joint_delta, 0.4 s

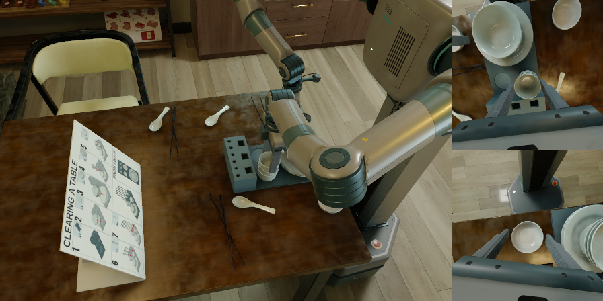R joints 75 38 -126 136 -123 63 -54, 277 -163 34, -20 7 -98, 35 94 0, 101. L joints 81 22 -108 117 73 -75 -88, 465 48 106, 0 0 -100, 9 100 0, 70. Torso joints 797. Base. Camera 809 712 1039, -18 -61 -77, -97 26 2

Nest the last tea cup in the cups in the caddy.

R499501500498500498498470 L499500499499499501499513 B500500500
